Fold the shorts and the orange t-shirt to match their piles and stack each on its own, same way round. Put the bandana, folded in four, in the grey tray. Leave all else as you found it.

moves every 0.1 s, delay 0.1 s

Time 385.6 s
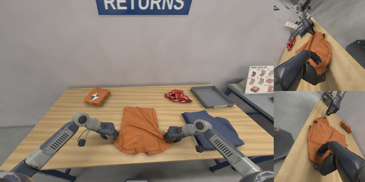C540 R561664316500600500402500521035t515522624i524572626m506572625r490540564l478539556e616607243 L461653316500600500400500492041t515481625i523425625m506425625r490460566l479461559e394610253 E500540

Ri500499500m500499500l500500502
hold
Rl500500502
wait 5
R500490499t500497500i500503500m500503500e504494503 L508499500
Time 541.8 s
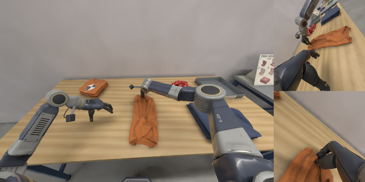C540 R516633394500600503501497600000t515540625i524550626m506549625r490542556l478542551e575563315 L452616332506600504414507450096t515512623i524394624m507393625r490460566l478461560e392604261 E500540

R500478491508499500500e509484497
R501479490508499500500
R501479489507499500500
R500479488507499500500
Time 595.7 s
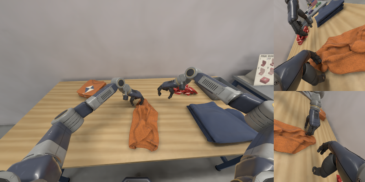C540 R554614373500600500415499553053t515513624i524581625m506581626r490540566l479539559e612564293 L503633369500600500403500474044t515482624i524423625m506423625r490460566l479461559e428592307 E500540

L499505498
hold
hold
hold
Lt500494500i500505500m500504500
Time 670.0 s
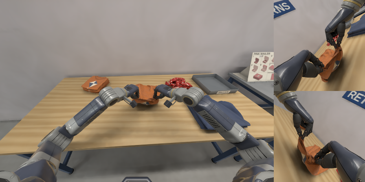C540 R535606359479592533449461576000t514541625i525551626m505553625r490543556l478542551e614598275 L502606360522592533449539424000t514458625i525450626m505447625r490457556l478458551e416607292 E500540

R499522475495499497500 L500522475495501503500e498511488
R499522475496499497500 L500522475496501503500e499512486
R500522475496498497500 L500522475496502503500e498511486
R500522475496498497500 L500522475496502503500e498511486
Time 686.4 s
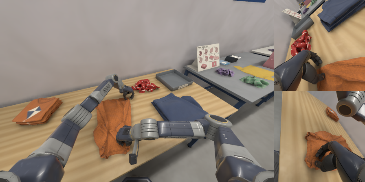C540 R487636301500600500406500534010t515534625i524559625m507559626r490540566l479539560e589595302 L486638391494600497412493453033t515477625i524429626m506429625r490460566l478461560e437589311 E500540

R500501499
hold
L499502498
hold
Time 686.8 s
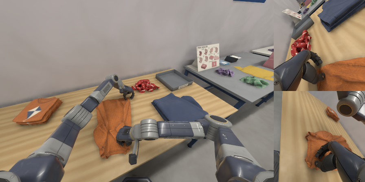C540 R487636301500600500406500534010t515534625i524559625m507559626r490540566l479539560e589595302 L486638391494600497412494453033t515477625i524430625m506429625r490460566l478461560e437590311 E500540

hold
R500500499 L499503499t500498500i500501500m500501500
R500501499 L499503498t500494500i500505500m500505500
L498503498t500494500m500505500
R500501500 L496503497t500494500i500505500m500505500
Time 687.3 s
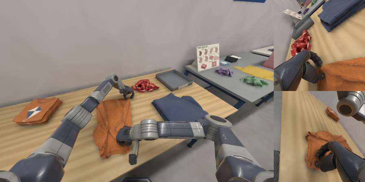C540 R487637301500600500406500534010t515534625i524559625m507559625r490540566l479539560e589595302 L486638391495600497412494453027t515474625i524431626m506432625r490460566l478461560e437590311 E500540

R500501500 Lt500495500i500506500m500505500
R500501499 L496502497t500495500i500506500m500505500
R500501499 L496503497t500495500i500506500m500505500
L496503497t500494500i500507500m500505500
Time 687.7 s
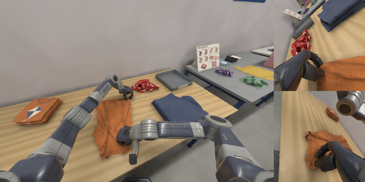C540 R487637301500600500406500534010t515534624i524559625m507559625r490540566l479539560e589595302 L485638390494600497412494453015t515467625i524437626m506439625r490460566l478461560e436590311 E500540

R500501499 L497503497t500494500i500507500m500505500
Rm499501500 L497503497t500494499i499507499m500506499
L496503497t500494499i499508499m500506499
R500502499t500499500 L496503497t500493500m500505500
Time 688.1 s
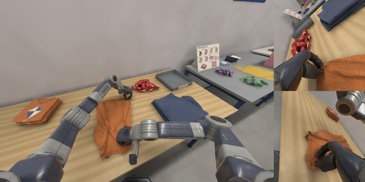C540 R487637301500600500406500534010t515534624i524559625m506559625r490540566l479539560e589596302 L484638390494600497412494453002t515461625i524444626m506445625r490460566l478461560e435591310 E500540

L497502497i500506499m500505500
R500501500 L497503497t500497499i500507498m500506499
L498503497499500500500t500495498i499504499m500504498
Rm501501500 Lt502477491i496510496m499511494r500500499l500500499
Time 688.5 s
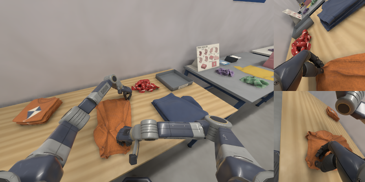C540 R487637301500600500406500534010t515534624i524559625m506559625r490540566l479539560e589596302 L483638390494600498412494453000t515462626i525448626m507447627r490460566l478461560e434591310 E500540

Lt504462482i494517492m498517489r500500497l501500497
R500502499 L499503498t506454474i494522489m497521486
Lr500500497l501499497
Lr500500497
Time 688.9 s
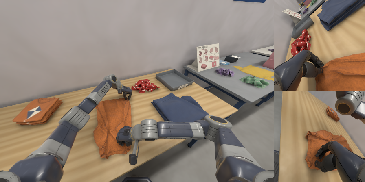C540 R487637301500600500406500534010t515534624i524559625m507560625r490540566l479539560e589596302 L483638389494600497412494453000t514460625i524447626m506447626r490460563l479461557e434591310 E500540

Ri500501501 Ll500500498
L499503499r500500497l500500498
Ll500500498
Rm500500501 L498500499501500499500r500499497l500499498
L496495499502500497500l500499498
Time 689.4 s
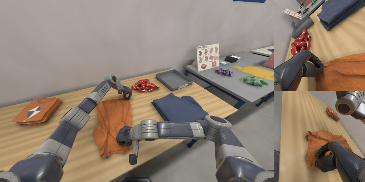C540 R487637301500600500406500534011t515534624i524559626m507560625r490540566l479539560e589596302 L483638389494600497412493453000t514460625i523447626m506447626r490460559l479460554e434591310 E500540

Ri500501500 L494490499503500493500l500499498
L492485499504501491500r499499499
L491484498505501491500l500499499
Ri500501500m499501501 L491485498505501490500r500499499
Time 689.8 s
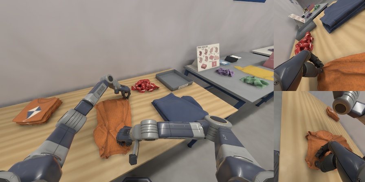C540 R487637301500600500406500534010t515534624i524559626m507559625r490540566l479539560e589596301 L481634389503600501411503454000t514460625i523447626m506447626r490459557l478459551e430594307 E500540

L491487498505501489500r500499499
Rm500502501 L491489497506501489500r500499499
L490490497506501488500
Rt501500500 L489491496506501488500
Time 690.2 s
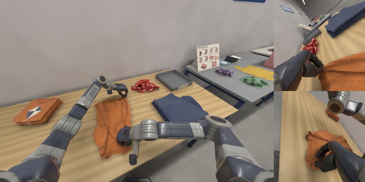C540 R487637301500600500406500534010t515534624i523559625m506559625r490540566l479539560e590596301 L478628389519598509413521456000t514460625i523447626m506447626r490458556l478458551e425599303 E500540

L488492496506500488500
L488493496506500488500
L488495495506501488500
L488498495506501488500
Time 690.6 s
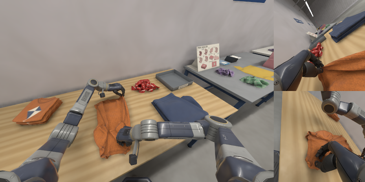C540 R487637301500600500406500534010t515534624i523559625m506559625r490540566l479539560e590596301 L473625388536592518418540459000t514460625i523447626m507447626r490457556l478458551e422605297 E500540

L488501496505501488500
Ri501501500 L487503496505501488500
L486504495506501488500
L486506495506501488500
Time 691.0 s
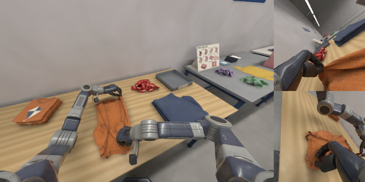C540 R487637301500600500406500534010t515534624i524559625m506559625r490540566l479539560e590596301 L468624387552582525426558465000t514460625i523447626m507447626r490457556l478458551e422610293 E500540

L489506496505501490500
L492506497503500492500
Rm501503500 L496503498502500495500
hold
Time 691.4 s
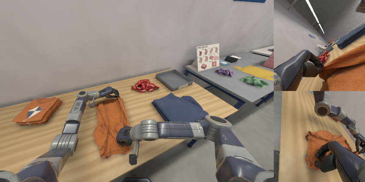C540 R487637301500600500406500534011t515534624i524560625m506559625r490540566l479539560e590596301 L464627386564571530436571470000t514460625i523447626m507447626r490457556l478458551e423613290 E500540

Ri500501501
Ri499501501m500502501
hold
Rt500500501
Ri500501500m500501501 L497501498
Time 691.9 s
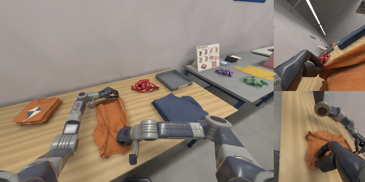C540 R487637301500600500406500534011t515534624i523559626m507561625r490540566l479539560e590596301 L463627386565569531437572470000t514460625i523447626m507447626r490457556l478458551e423613290 E500540

L495503497501501499500
Rm500500501 L493505497501501497500
L492506497501500496500
L493508497502500497500
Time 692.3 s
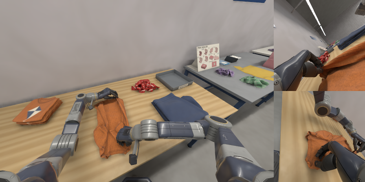C540 R487637301500600500406500534011t515534625i523560626m507560625r490540566l479539560e590596301 L461629385567567531439574472000t514460625i523447626m507447626r490457556l478458551e423613290 E500540

R500501499t501500500i501501500m499501501 L494509496
L496507497500500499500
Rt501500499 L498505498500500499500
Rm500501500 L500503499
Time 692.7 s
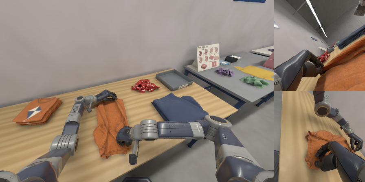C540 R487637301500600500406500534011t515534625i524560625m506560626r490540566l479539560e589596302 L459632384569565532441576472000t514460625i523447626m507447626r490457556l478458551e423614290 E500540

R501502499
Ri500499500
Rm501501500
hold
R500499500t500492500i500507500m501507501
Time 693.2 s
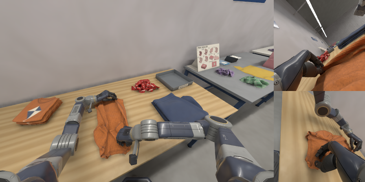C540 R487637301500600500406500534011t515534624i524559625m506560625r490540566l479539560e590596301 L459633384569565532441576473000t514459625i523447626m507447626r490457556l478458551e423613290 E500540

R500493500t500485500i499515500m500515501
R500484500500499500500t500484499i499516499m500516500
R500477500500498500500t500492500i500507500m500507499
R499476501500497500500t500500501i500499500m500499499
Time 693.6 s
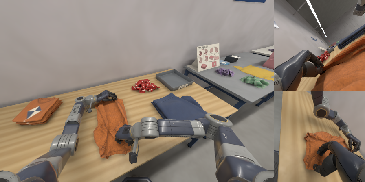C540 R487633301500600500406500533040t515520624i523574625m507575626r490540566l479539560e589594302 L459633384569565532441576473000t514459625i523447626m507447626r490457556l478458551e423613290 E500540

R498483504500497500500t500503501
R497490508500496500500i500498500
R494494513500496500500m500499500
R492496517500496500500e494491507
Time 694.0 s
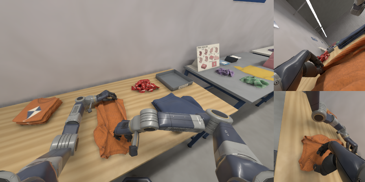C540 R486626304500600500404500528036t515522625i523572625m507572625r490540566l479539560e588590305 L459633384569565532441576473000t514459625i523447626m507447626r490457556l478458551e423613290 E500540

R489497521500496500500
R486497525500496500500
R484498530501496500500
R484498531501496501500
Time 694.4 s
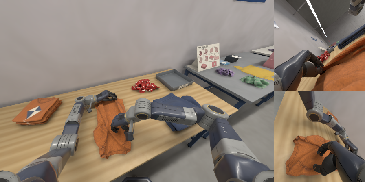C540 R481625315501600500403501522035t515522625i524572625m507572625r490540566l479539560e584586309 L459633384569565532441576473000t514459625i523447626m507447626r490457556l478458551e423613290 E500540

R487499526500497501500
R491499518500498500500
R496499508e495496503
hold
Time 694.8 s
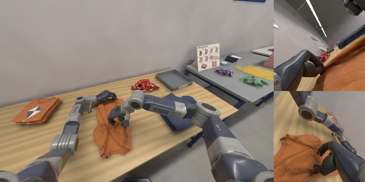C540 R475624325501600500402501518035t515522625i524572625m507572625r490540566l479539560e577585311 L459633384569565532441576473000t514459625i523447626m507447626r490457556l478458551e424613290 E500540

R501500499
hold
R501501498
R503503496
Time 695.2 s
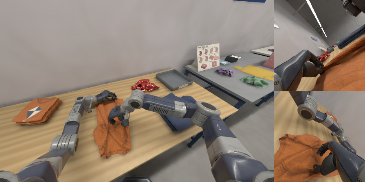C540 R475625325501600500402501518035t515522625i524572625m507572625r490540566l479539560e577584312 L459633384569565532441576473000t514459625i523447626m507447626r490457556l478458551e423613290 E500540

R505506495
R506510495
R506513495
R504515496
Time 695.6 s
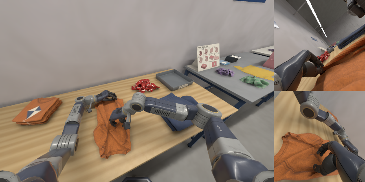C540 R477628324501600500402501518035t515522625i524572625m507572625r490540566l479539560e579586310 L459633384569565532441576473000t514459625i523447626m507447626r490457556l478458551e423613290 E500540

R502515498
R501513499
R501509500
hold
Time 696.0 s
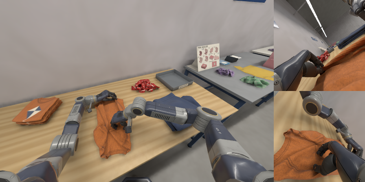C540 R478634323501600500402501518035t515522625i524572625m507572625r490540566l479539560e580590308 L459633384569565532441576473000t514459625i523447626m507447626r490457556l478458551e423613290 E500540

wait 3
R500500498
R500501499
hold
R501501499
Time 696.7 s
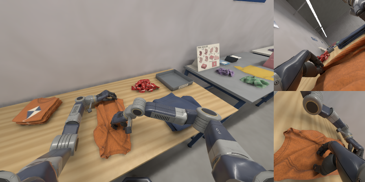C540 R478635323501600500402501518035t515522625i524572625m507572625r490540566l479539560e580591308 L459633384569565532441576473000t514459625i523447626m507447626r490457556l478458551e423613290 E500540

hold
hold
R500500499
R500501499
hold
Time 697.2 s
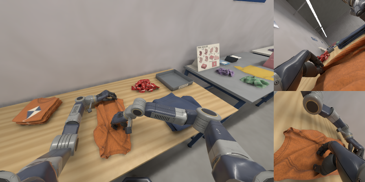C540 R478636323501600500402501518035t515522625i524572625m507572625r490540566l479539560e580591308 L459633384569565532441576473000t514459625i523447626m507447626r490457556l478458551e423613290 E500540

R501500499
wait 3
R500500499t500505500i500496500m500496500
R499500499
R499500499t500505500i500496500m500496500
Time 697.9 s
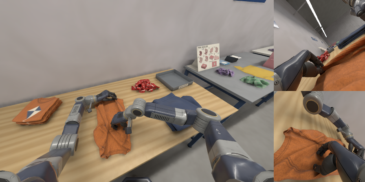C540 R478636323501600500402501518033t515523625i524571625m507571625r490540566l479539560e580591308 L459633384569565532441576473000t514459625i523447626m507447626r490457556l478458551e423613290 E500540

R499500500t500505500i500496500m500496500
R498501500t500505500i500496500m500496500
R498500500t499505500i500495500m500496500
R498500499t499505500i500495500m500496500
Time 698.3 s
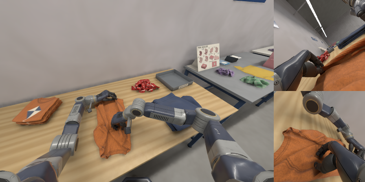C540 R477636323501600500402501518021t516529625i524565625m507565625r490540566l479539560e579591308 L459633384569565532441576473000t514459625i523447626m507447626r490457556l478458551e423613290 E500540

R498500499t500505500i500495500m500496500
R498501499t500505500i500495500m500496500
R499501500t500506499i500495500m500496500
R499501500t500506499i500495500m500495500
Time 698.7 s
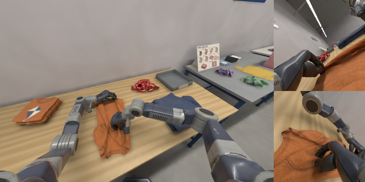C540 R475637323501600500402501518010t515535625i524559625m507560625r490540566l479539560e578591309 L459633384569565532441576473000t514459625i523447626m507447626r490457556l478458551e423613290 E500540

R498501499t500505500i500495500m500495500
R498501499t500504500i500494500m500495500
R499501499t500506500i500494500m500495500
R499501499t500505500i500493499m500494500
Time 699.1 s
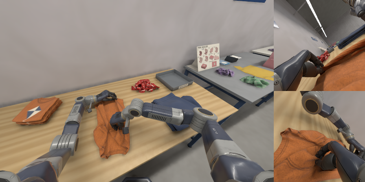C540 R474637324500600500402500518002t515538625i524553626m507555626r490540566l479539560e577592309 L459633384569565532441576473000t514459625i523447626m507447626r490457556l478458551e423613290 E500540

Rt500504498m499493499
Rt500504498m499493499
Rt502521493i497492497m499492495r500500499l500500499
Rt504537485i494486494m498486491r500500497l500500497
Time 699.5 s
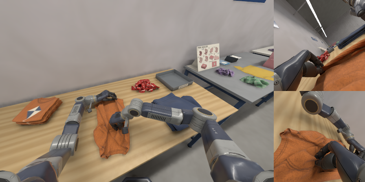C540 R474637324500600500402500518000t514536626i525549625m506552627r490540566l479539560e576592309 L459633384569565532441576473000t514459625i523447626m507447626r490457556l478458551e424613290 E500540

Rt507548474i492480490m498480486l501500497
Rt506547474r500500497
Rt506547474r500500497l501501498
Rr500500497l500500498
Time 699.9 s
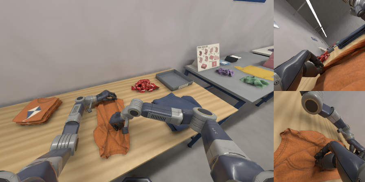C540 R474637324500600500402500518000t514539626i525548625m506552626r490540563l479539557e576592309 L459633384569565532441576473000t514459625i523447626m507447626r490457556l478458551e423613290 E500540

R501501500i492480489m498478486r500500497l500500498
R501499500r500500497l500500498
R501495500l500501498
R501491499r500501498l500501498
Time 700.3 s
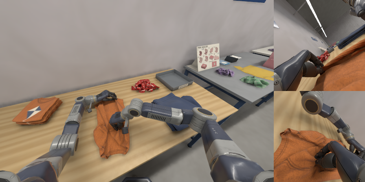C540 R474637324501600500402500518000t514540626i525549625m506553626r491540560l479540554e576591309 L459633384569565532441576473000t514459625i523447626m507447626r490457556l478458551e423613290 E500540

R500487498500499501500
R500487498r499501498l500501499
R500489498l500501499
R498491497500499500500r499501499
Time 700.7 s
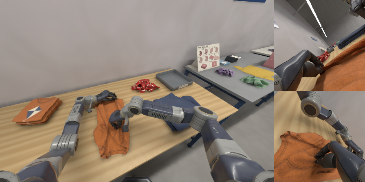C540 R474632323500600500402500517000t514540626i525549625m506553626r490541557l479541552e577590310 L459633384569565532441576473000t514459625i523447626m507447626r490457556l478458551e423613290 E500540

R494492496500498500500r500502499
R492495495500498500500
R492497495500498500500
R495498496
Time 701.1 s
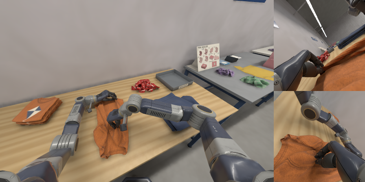C540 R472629322500600500401500515000t514540626i525549625m506553626r490543556l478542551e574588311 L459633384569565532441576473000t514459625i523447626m507447626r490457556l478458551e423613290 E500540

hold
hold
hold
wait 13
R501505499
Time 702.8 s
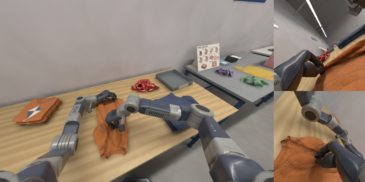C540 R470629321500600500401500514000t514540626i525549625m506553626r490543556l478542551e573588311 L459633384569565532441576473000t514459625i523447626m507447626r490457556l478458551e424613290 E500540

R502510499
R502512499e502503498
R502510500
R501506500
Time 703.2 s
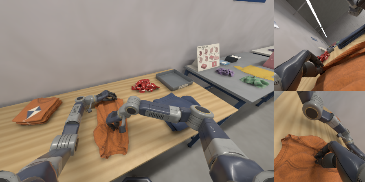C540 R471633321500600500401500514000t514540626i525549625m506553626r490543556l478542551e573590311 L459633384569565532441576473000t514459625i523447626m507447626r490457556l478458551e423613290 E500540

R501502499
hold
hold
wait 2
R499500499t507545475i492480490m498479487 Lt507457475i495522489m498520487
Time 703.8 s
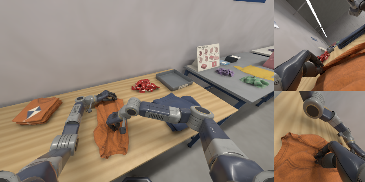C540 R471634322500600500401500514000t514540626i525549625m506553626r490543556l478542551e574590310 L459633384569565532441576473000t514459625i523447626m507447626r490457556l478458551e424613290 E500540

R498500499t505530486i496490495m499489492r500499502l500499501 L500499499t505470485i497514493m499512492r500501502l501501502
R497500499t502502497i500510501m500506498r500498506l501498506 Lt502494496i500499498m500498498r500501504l501501503
R498499500t501484499i500519500m500517499r500499506l501498505 L500498498t501511499i500487500m499489499r500502508l501502505
R498499500t501480499i500519500m500517500r500499504l500499503 L500498498t500513500i500489500m498489500
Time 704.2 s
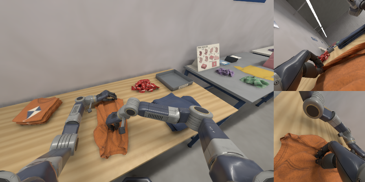C540 R470635322500600500401500514000t514541624i525555626m506557625r490541560l479540555e573590310 L458633384569565532441576473000t515459624i524445625m508444625r490459559l479459553e423613290 E500540

R498500499t500481500i499515499r500500502l500500502 Lt500514501i500491500m499491501r500500504
R497500499t500493500i499506500m500504500r500500502 L500499499t500505500i500498499m500497500r500500502l500500502
R497500499t500499500i499501500r500500502l500500502 Lr500500502
R498500500m500499500r500500502l500500502 Li500501500m500501500l500500502
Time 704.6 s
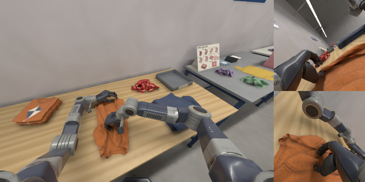C540 R468635322500600500401500514036t515521624i524572625m507572625r490541564l478539558e571590311 L458633384569565532441576473022t515472624i524435625m506434625r490460565l479460557e423613290 E500540

R498500500t500501500 L500499498
Rt500501500r500499501 Ll500500501
Rr500499501
Ll500501501
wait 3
R500494499 L494497496e493498499
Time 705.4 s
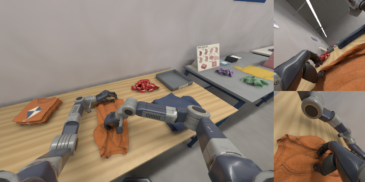C540 R467635322500600500401500514034t515522624i524571625m507571625r490540566l478539559e570590311 L458633384569565532441576473021t515472624i524436625m506435625r490460566l478461560e423613290 E500540

R500488499 L487495493500500501500
R499483499 L480492491499499503500
R499481499 L478489488498499505500
R500482499500499500500 L479484486496498508500
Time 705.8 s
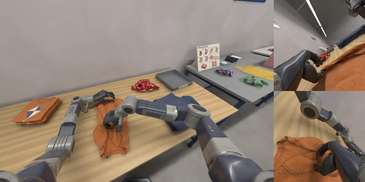C540 R467630322500600500401500514034t515522624i524571625m507571625r490540566l478539559e570588312 L453631382568566532440575472021t515472624i524436625m506435625r490460566l478461560e420613288 E500540

R501483499500498500500 L482479485495498510500
R502486499 L484475483494497511500
R501487500500499500500e500491503 L486472481494497512500
R501487500500499500500 L489473479494497512500
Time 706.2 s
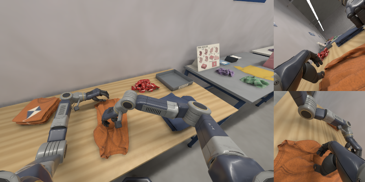C540 R467623322500600500401500512034t515522624i524571625m507571625r490540566l478539559e569585313 L443623375557577529431564465021t515472624i524436625m506435625r490460566l478461560e413614282 E500540

R502488500500498500500 L490476479494497511500
R503489501 L492481478494496510500
R505489502500498500500 L493485478494495509500e487496489
R509489504500498500500 L494488476494494509500
